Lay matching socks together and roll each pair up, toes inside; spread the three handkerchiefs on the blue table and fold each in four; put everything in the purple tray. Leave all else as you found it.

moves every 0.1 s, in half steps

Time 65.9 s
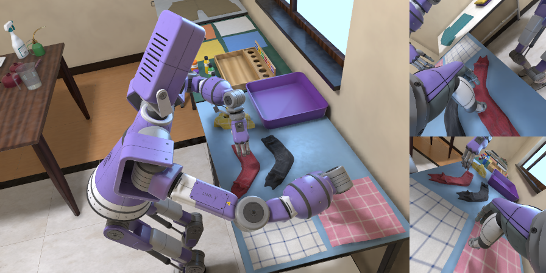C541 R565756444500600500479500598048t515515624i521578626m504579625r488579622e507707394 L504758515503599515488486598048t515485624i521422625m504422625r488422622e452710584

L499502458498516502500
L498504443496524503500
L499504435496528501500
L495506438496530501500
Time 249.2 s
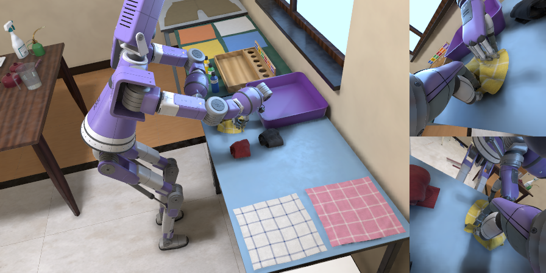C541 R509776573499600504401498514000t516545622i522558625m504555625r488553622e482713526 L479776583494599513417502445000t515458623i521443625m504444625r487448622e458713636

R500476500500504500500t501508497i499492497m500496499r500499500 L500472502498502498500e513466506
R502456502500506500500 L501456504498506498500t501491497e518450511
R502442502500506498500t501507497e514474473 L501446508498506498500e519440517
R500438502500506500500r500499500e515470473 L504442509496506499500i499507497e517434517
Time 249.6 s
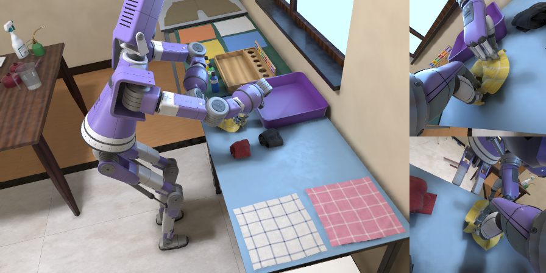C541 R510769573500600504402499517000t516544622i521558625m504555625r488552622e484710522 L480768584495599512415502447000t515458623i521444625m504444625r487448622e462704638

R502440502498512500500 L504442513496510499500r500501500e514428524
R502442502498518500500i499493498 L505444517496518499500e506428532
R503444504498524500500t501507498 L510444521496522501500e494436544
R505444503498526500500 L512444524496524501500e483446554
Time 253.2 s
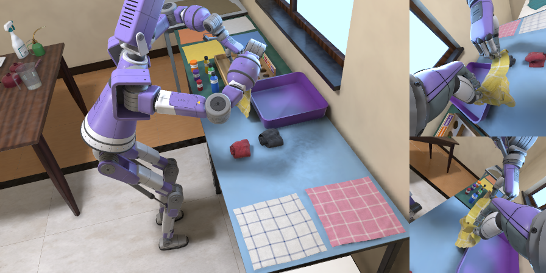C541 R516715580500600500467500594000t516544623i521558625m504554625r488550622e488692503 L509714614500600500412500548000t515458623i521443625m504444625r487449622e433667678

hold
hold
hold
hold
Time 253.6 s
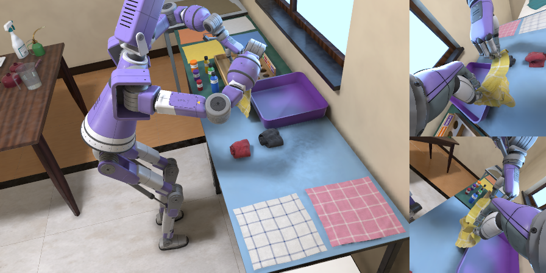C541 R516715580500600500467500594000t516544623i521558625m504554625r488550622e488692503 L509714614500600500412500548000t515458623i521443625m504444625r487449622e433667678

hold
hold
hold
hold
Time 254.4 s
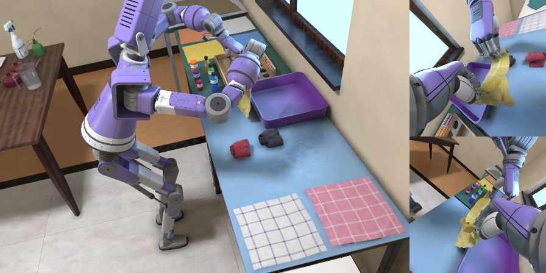C541 R516715580500600500467500594000t516544623i521558625m504554625r488550622e488692503 L509714614500600500412500548000t515458623i521443625m504444625r487449622e433667678

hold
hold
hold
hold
R502500500 L502500502
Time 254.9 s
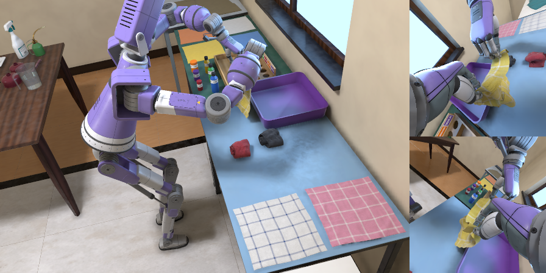C541 R516715580500600500467500594000t516544623i521558625m504554625r488550622e488692503 L509714614500600500412500548000t515458623i521443625m504444625r487449622e433667678

R510500500 L509500505
R523500502 L520500509
R537502504500502500500 L533502516500502500500
R545504502 L542506521500504500500
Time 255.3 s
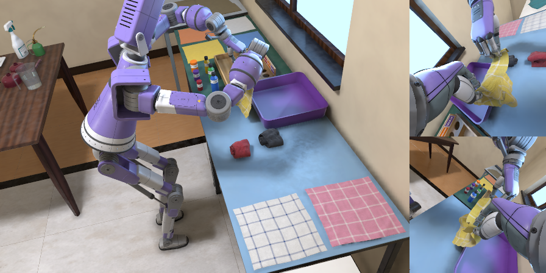C541 R520715580500600500467500594000t516544623i521558625m504554625r488550622e489691505 L513714616500600500412500548000t515458623i521443625m504444625r487449622e435668677

R541506501 L538510518502504500500
R529510501500502498500 L527514514502504500500
R510522500 L507524505
R495536497 L494536501e495510505
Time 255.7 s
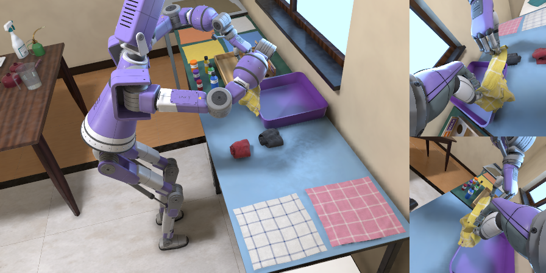C541 R526717580500600500468500595000t516544623i521558625m504554625r488550622e489691509 L518717619500600500414500550000t515458623i521443625m504444625r487449622e438670675

R485542495 L484542499e491512508
R481540495 L479540498e491514508
R475536494 L473536495e486512511
R468532493 L468532493
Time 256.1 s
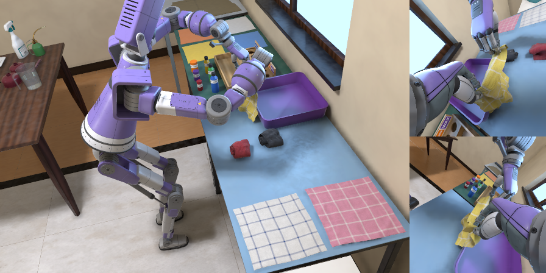C541 R523725579501600500468500595000t516544623i521558625m504554625r488550622e487697504 L514725618500600501414500550000t515458623i521443625m504444625r487449622e435673677

R462532493 L464530492
R462532493 L460532493
R462530493 L460530493
R462530493500500502500 L462532493
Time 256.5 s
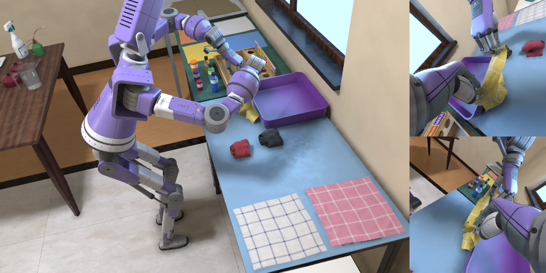C541 R515732578501600500468501595000t516544623i521558625m504554625r488550622e485702498 L507732617500600501414500550000t515458623i521443625m504444625r487449622e431675680

R464532492 L464532492
R466534492 L466532494
R466534494 L466532494
R466532494e486514478 L466534494
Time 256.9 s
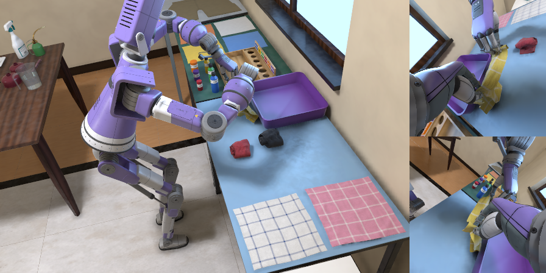C541 R509738576500600500468500595000t516544623i521557625m504554625r488550622e481707494 L501737615501600501414500550000t515458623i521443625m504444625r487449622e428678681

R468532493e486512478 L468534493
R470534493 L468534493
R468534493 L468534493
R468534493 L469534495
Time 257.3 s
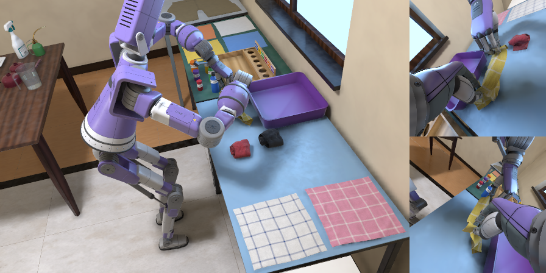C541 R501745575500600500468500595000t516544623i521557625m504554625r488550622e478710489 L493745614500600501414500550000t515458623i521443625m504444625r487449622e425682683

R468534493 L469534495
R468536493 L466534494e492510501
R468534493 L468534493
R468534493 L468532493
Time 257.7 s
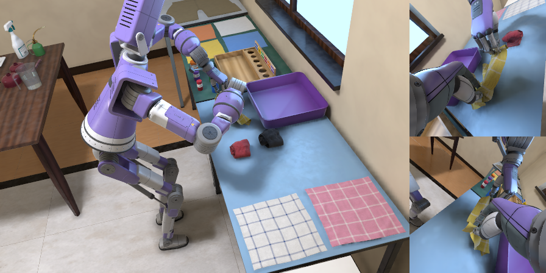C541 R494753574500600500468500595000t516544623i521557625m504554625r488550622e475714486 L486752612500600501414500550000t515458623i521443625m504444625r487449622e423684684

R468534493 L468534493
R468534493 L468534493
R468534493 L468534493
R468534493 L468534493
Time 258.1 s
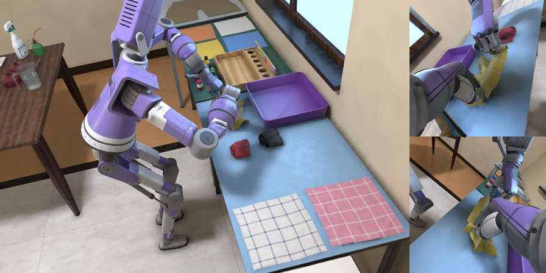C541 R488760572500600500468500595000t516544623i521557625m504554625r488550622e471717482 L480759611500600500414500550000t515458623i521443625m504444625r487449622e420689684

R470534493 L469534495
R468534493 L468534493
R468534493 L468534493
R468534493 L468536493
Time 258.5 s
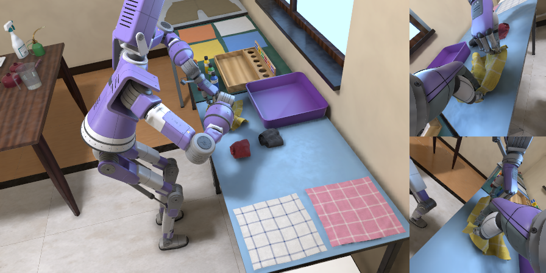C541 R481767571500600500468500595000t516544623i521557625m504554625r488550622e467720480 L473766609500600500414500550000t515458623i521443625m504444625r487449622e418693684

R471534495 L469534495
R471532495 L471532495
R479524496 L479522496
R487516496 L487514496
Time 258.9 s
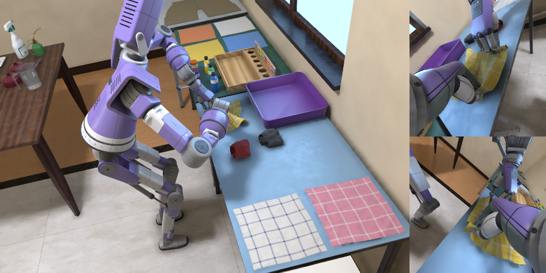C541 R476773570500600500468500595000t516544623i521557625m504554625r488550622e464723478 L468773608500600500414500550000t515458623i521443625m504444625r487449622e415697684

R494506499 L494508499
hold
hold
hold
R500504498502500502500 L500502500
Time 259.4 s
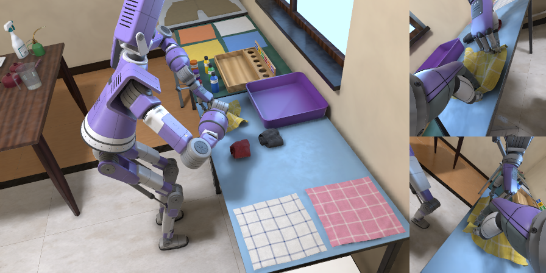C541 R475774570500600500468500595000t516544623i521557625m504554625r488550622e463723478 L467774608500600500414500550000t515458623i521443625m504444625r487449622e415698684

R502508498504500501500 L500504500
R501512496507500503500 L502506500
R502510498509500503500e494498491 L502504500
R500506500511502502500t500504498i499494498m500498499r500502500 L500504500500502500500
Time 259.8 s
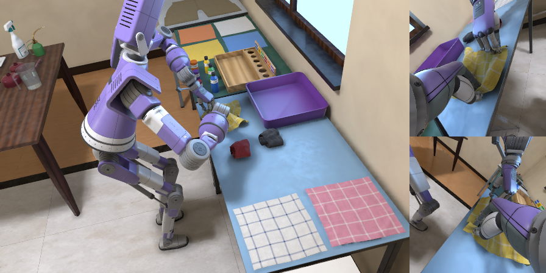C541 R475776569498600504468495595000t516544623i521557625m504554625r488550622e462723476 L467775608500600500414500550000t515458623i521443625m504444625r487449622e415699684

R498502502511502502500t500497501i500498500m500502500r500506500 L498502502500504500500
R496500503511502504500t499490501i500502500m500505500r500507500 L499502504498504502500
R499498504513504504500i500502500r500507500 L501500504498504502500
R499498504513504504500t499489501i500506500m500507500r500508500 L501500504500506500500
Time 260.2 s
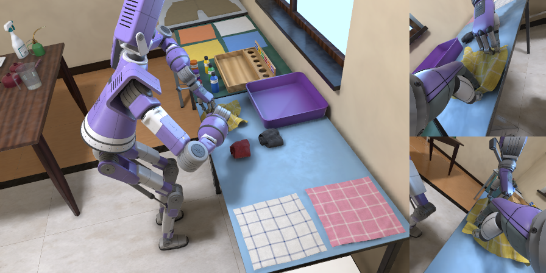C541 R474776570496599512470487595006t515537624i521558625m504558625r488557622e460723474 L467775609499600500415500553000t515458623i521443625m504444625r487449622e415698684

R499500504513502504500t500496501i500503500m500503500r500504500 L499500504500506500500
Rt500494500i500506500m500506500r500507500 L497500507
R498500502t500497500i500503500m500502500r500503500 L498500511
Rt500492500i500506500m500506500r500506500 L499502514
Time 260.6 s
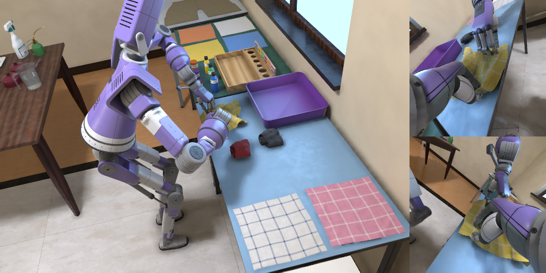C541 R474775571495598518471481594018t515531624i521564625m504564625r488564622e458724473 L466775610499600500416500555000t515458623i521443625m504444625r487449622e414697685

R498500502i500502500m500502500r500502500 L499502514
Rt501490500i500505500m500506500r500505500 L496500513
Ri500502500m500503500r500503500 L496500513e493488505
Rt501491500i500504500m500504500r500504500 L498500513
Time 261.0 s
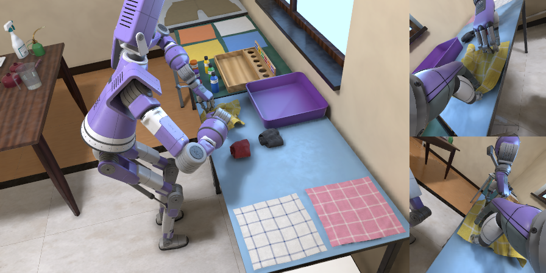C541 R474775571495598518471481594029t515525623i521568625m504569625r488569622e458724473 L466775613499600500416500555000t515458623i521443625m504444625r487449622e412695686

Rt500491501i500503500m500503500r500503500 L498500513
R502500498 L499500514
R501500496t500492501i500502500m500502500r500502500 L497500515
Rt500493501 L497500515
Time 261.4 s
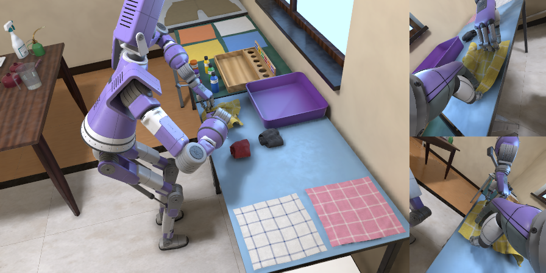C541 R474775571495598518471481594037t515520624i521571625m504572625r488572622e458724473 L465775616499600500416500555000t515457623i521443625m504444625r487449622e410694686

R499502496t500495501i500501500 L498500513
Rt500497501 L499500508
hold
Rt500498500
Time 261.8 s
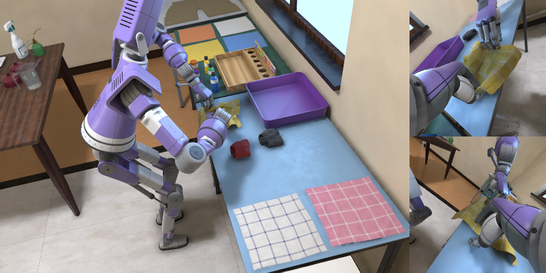C541 R474775571495598518471481594039t515519625i521572625m504572625r488573622e458724473 L465775617499600500416500555000t515457623i521443625m504444625r487449622e408693687

hold
Rt500499500
Rt500499501
Rt500500501
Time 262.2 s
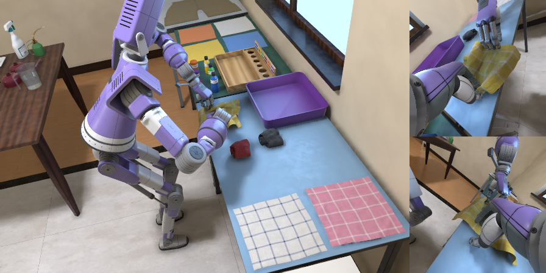C541 R474775571495598518471481594038t515519624i521572625m504572625r488573622e458724473 L465775617499600500416500555000t515457623i521443625m504444625r487449622e408693687

R502496498502502502500
R503490493504502501500i500501500r500501500
R506478491506502501500
R510470488509500503500t500501499
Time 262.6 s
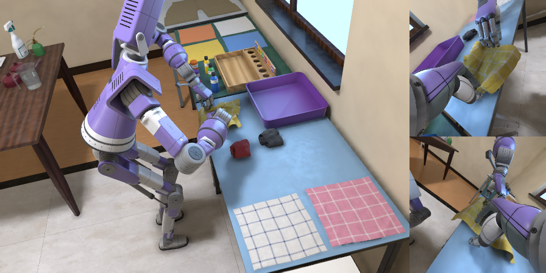C541 R475773569494598520472479594039t515519625i521573625m504572625r488573622e458723471 L465775617499600500416500555000t515457623i521443625m504444625r487449622e408693687

R517476491509500503500t500502499
R525486493507498503500
R534492496505498503500
R542494499504498501500
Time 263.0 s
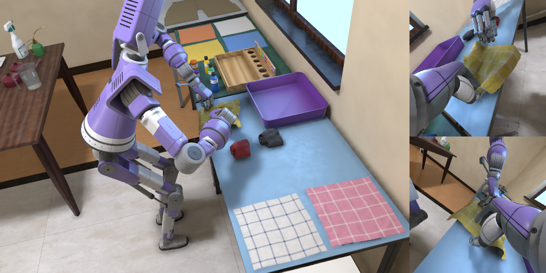C541 R480769568492597525472474592037t515521624i521573625m504572625r488574622e458722471 L465775617499600500416500555000t515457623i521443625m504444625r487449622e408693687

R545496500504498501500
R549496501504498501500
R549498503504498501500
R548500506504498501500
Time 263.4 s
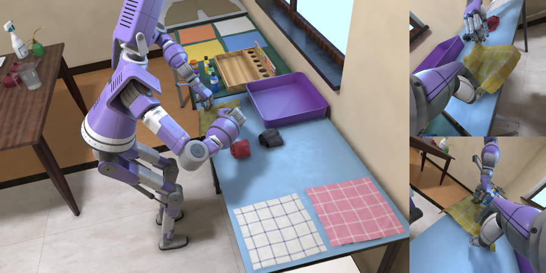C541 R489768569491596528471471591037t515521624i521573625m504572625r488574622e461723475 L465775617499600500416500555000t515457623i521443625m504444625r487449622e408693687

R542502507504496501500
R540504509506496501500e519502529
R539514513506496501500
R537520516506496501500
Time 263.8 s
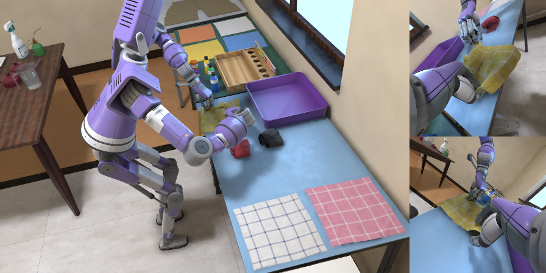C541 R498769571489594531469467589037t515521624i521573625m504572625r488574622e465724482 L465775617499600500416500555000t515457623i521443625m504444625r487449622e408693687

R528522521507494503500
R521518527507494503500
R508514531
R495510531
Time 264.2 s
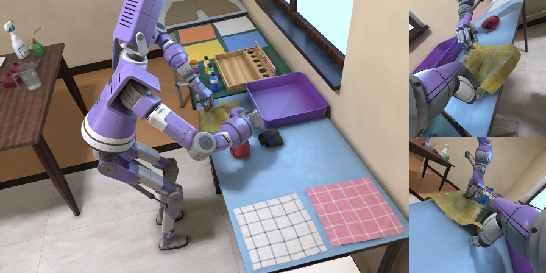C541 R502773576486593535466462586037t515521624i521573625m504572625r488574622e468726490 L465775617499600500416500555000t515457623i521443625m504444625r487449622e408693687

R488506526
R489502518
R494500509
hold
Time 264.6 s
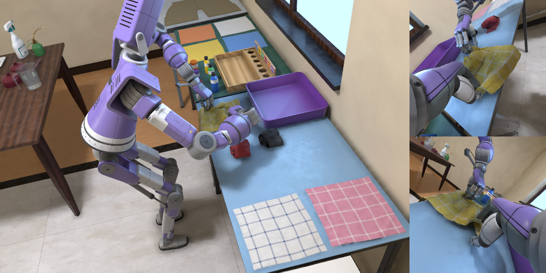C541 R500774580486593535466462586037t515521624i521573625m504572625r488574622e468727492 L465775617499600500416500555000t515457623i521443625m504444625r487449622e408693687

hold
hold
R500500502r500496500
R499498504t500505499i500497500m500499500r500494500
R499498504t501510498i500494499m500497499
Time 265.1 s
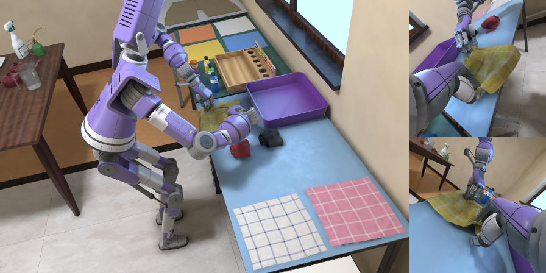C541 R500773581486593535466462586034t515523624i521572625m504572625r488569622e468728492 L465775617499600500416500555000t515457623i521443625m504444625r487449622e408693687

R499498504t501513498i500493499
R499498504t501510498i500494499m500496499r500498500
R499498504t500507499i500496499m500497500r500498500
R499498504t500505499i500496499m500496500r500497500
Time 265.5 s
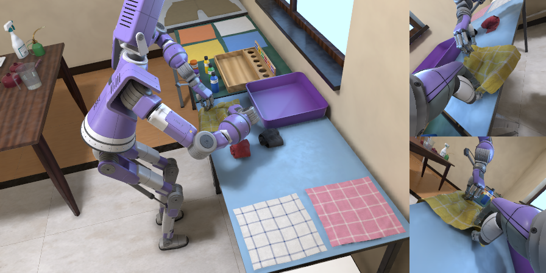C541 R500773582486593535466463586016t516535622i521565624m504568624r488566622e468728493 L465775617499600500416500555000t515457623i521443625m504444625r487449622e408693687

R499498504r500497500
R497498505t500503500i500497500m500497500r500497500
R497498505t500503500m500497500r500497500
R499498504i500498500
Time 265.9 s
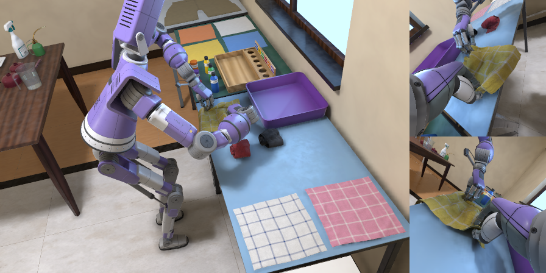C541 R499773582486593535466463586009t516539622i521561624m504564624r488563622e468728493 L465775617499600500416500555000t515457623i521443625m504444625r487449622e408693687

R499498504t500503500i500497500m500497500r500497500
R499498504r500497500
R499498504t500503499i500497500m500497500
Rt500503499i500497500m500497500r500497500
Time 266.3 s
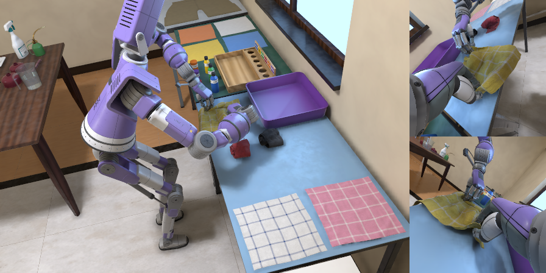C541 R499772583486593535466462586003t516541621i521558624m504561624r488560622e468728493 L465775617499600500416500555000t515457623i521443625m504444625r487449622e408693687

R500500502
Rt499492503i500503501m500500501r500498500
Rt499494504i500500502m500497501r500495500
Rt499496503r500495500
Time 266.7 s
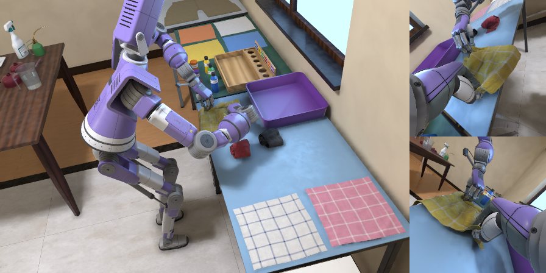C541 R499772583486593535466462586007t515536624i521559625m504559625r488556622e468728494 L465775617499600500416500555000t515457623i521443625m504444625r487449622e408693687

Rt500501501i500497500m500496500r500495500
Rt500505500i500494500m500495500r500494500
Rt500505500i500494500m500495500r500495500
Rt500505500m500495500r500495500
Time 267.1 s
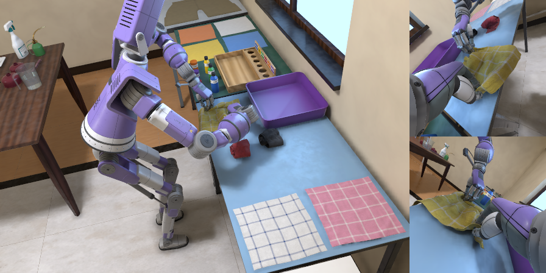C541 R499772583486593535466462586000t515540625i521554626m504553625r488549622e468728494 L465775617499600500416500555000t515457623i521443625m504444625r487449622e408693687

Rt500505500i500493499m500495500
Rt500506499i500493498m500494499
Rt500505499i500495499m500498499
Rt500510497i499494498m501497498
Rt501515495i498491497m501496498
Rt502517493i498489496m501494497
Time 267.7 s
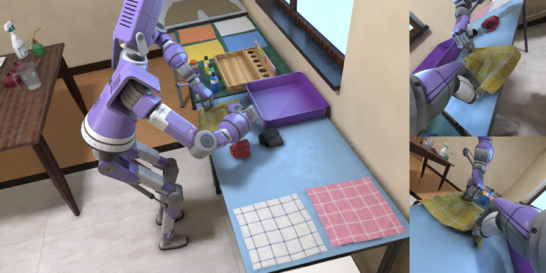C541 R499772583486593535466462586000t515540626i522552626m504552626r488547622e468728494 L465775617499600500416500555000t515457623i521443625m504444625r487449622e408693687

Rt502517494
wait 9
R504500499
R508500497
R515500493498498498500
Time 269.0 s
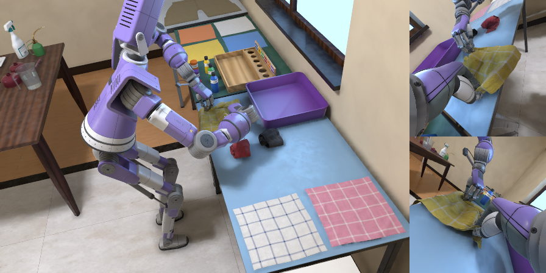C541 R500772583486593535466462586000t514540625i521551626m504551626r488547622e469727494 L465775617499600500416500555000t515457623i521443625m504444625r487449622e408693687

R521500492
R523498492496498499500
R525498490496500499500
R526500487495498497500
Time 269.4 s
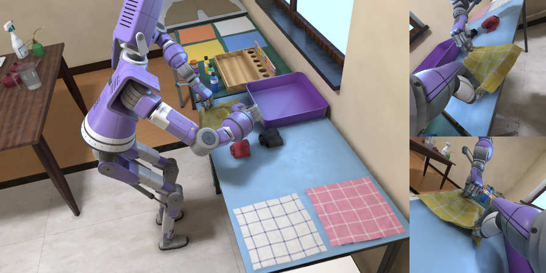C541 R504772581486594532465465587000t514540625i521551626m504551626r488547622e471726496 L465775617499600500416500555000t515457623i521443625m504444625r487449622e408693687

R527502489
R527500489496498499500
R525500490
R527500489496500499500
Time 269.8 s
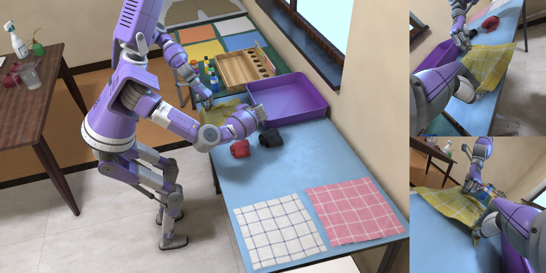C541 R510772579487595530463467587000t514540625i521551626m504551626r488547622e473724498 L465775617499600500416500555000t515457623i521443625m504444625r487449622e408693687

R527504489495500497500
R527504489495498497500
R527504489
R525504490498498498500
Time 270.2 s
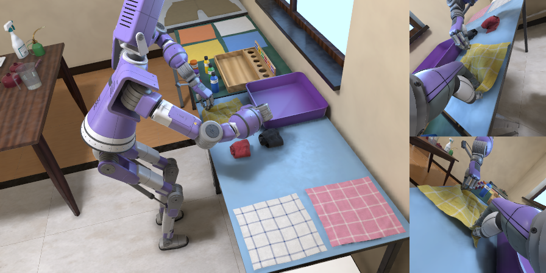C541 R515773577488595527462470588000t514540625i521551626m504552626r488547622e475722502 L465775617499600500416500555000t515457623i521443625m504444625r487449622e408693687

R523504490496500499500
R519502493496500499500
R513504496
R508502497
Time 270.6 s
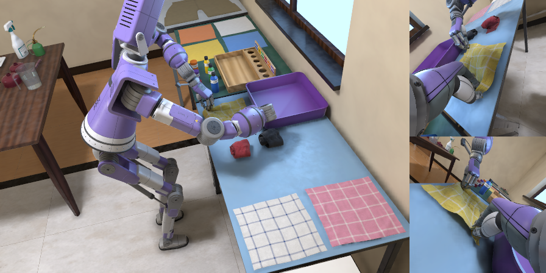C541 R519774575488596525462472588000t514540625i521551626m504552626r488547622e477721505 L465775617499600500416500555000t515457623i521442625m504444625r487449622e408693687

hold
hold
R498500502 L500500500
R496500503i499490496m500494497
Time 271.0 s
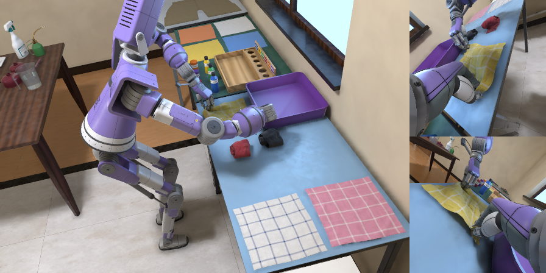C541 R519774575488596525461472588000t514540625i521551626m504552626r488547622e477721505 L465775617499600500416500555000t515457623i521442625m504444625r487449622e408693687

R498500500498500498500t502512496i499494498m500497498r500503500 Lt501496498i500507498r500498500
R500500498495500497500t502506498i500498499m500499499r500504500 L496500503t500504500i500502499m500499500r500494500
R501498496495500497500t501495499i500506500m500506499r500509500 L494500503t500508502i500499500m500497501r500493500
R503498493495500497500t501500499i500501499m500500499r500505500 L492500503t500509502i500498500m500496501r500493500
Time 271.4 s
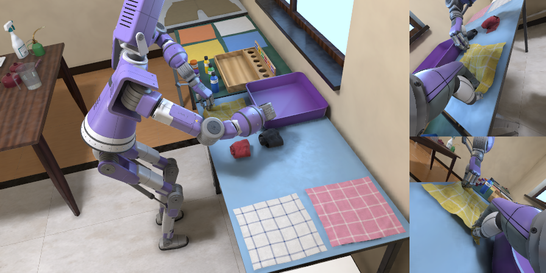C541 R518774575490597523461475589000t514539625i521551626m504554626r488551622e477720504 L465775618499600500416500555002t515460623i521442625m504443625r487444622e408693687

R503498493493500497500t501495499i500509500m500505499r500507500 L494500503t500509501i500495500m500495500r500493500
R501498496493500497500t501499500i500507499m500501500r500502500 L496500503t500504500i500497500m500497500r500496500
R502498498496500499500t501493500i500512498m500506500r500507500 L496498503t500505500i500496500m500495500r500494500
R501500496496500499500t500499500i500503499m500501500r500502500 L494498503t500503500i500498500m500497500r500497500
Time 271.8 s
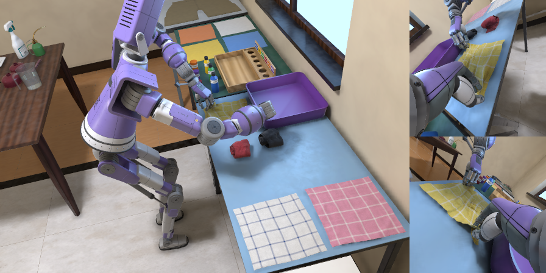C541 R519773574492598520461479589006t515536624i521557625m504557625r488557622e477719503 L464775618499600500416500555014t515467624i521438625m504439625r487438622e407692687

R501500496495500497500t500494500i500506500m500506500r500507500 L494498503t500506500i500495500m500495500r500495500
R501500496493500497500t500497500i500501501m500504500r500504500 L494500503t500503500i500498500m500498500r500498500
R501498496493500497500t500491500i500507500m500509500r500509500 L494500503t500505500i500495500m500495500r500495500
R501498496t500498500i500501500m500502500r500502500 L495500505t500502500i500498500m500497500r500497500
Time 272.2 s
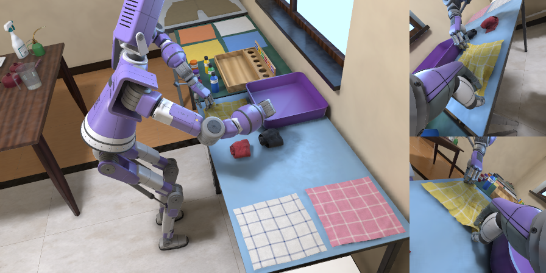C541 R519773573493599516460483590017t515531624i521563625m504563625r488563622e478719502 L463775619499600500416500555023t515472624i521434625m504435625r487434622e405692688

R503498495496500499500t500493500i500506500m500506500r500506500 Lt500506500i500494500m500494500r500494500
R501496496495500497500t500498500i500502500m500502500r500502500 L496496503t500503500i500498500m500497500r500498500
R500484498t500492500i500508500m500508500r500508500 L496486503t500506500i500495500m500495500r500495500
R496472499t500498500i500502500m500502500r500502500e505486485 L494474503t500503500i500498500m500498500r500498500
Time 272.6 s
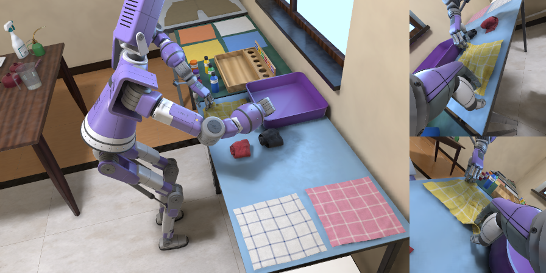C541 R520772572495599513460487591029t515525624i521569625m504569625r488570622e478718501 L462774619499600500416500555033t515477624i521429625m504429625r487428622e404691688

R494464501t500494500i500506500m500506500r500506500 L494466503t500505500i500495500m500495500r500495500
R494464501t500498500i500502500m500502500r500502500 L496466503t500502500i500497500m500498500r500498500
R496464501t500493500i500507500m500507500r500507500 L496466503t500505500i500495500m500495500r500495500
R500464498t500498500i500502500m500502500r500502500 L496464503t500502500i500498500m500498500r500498500
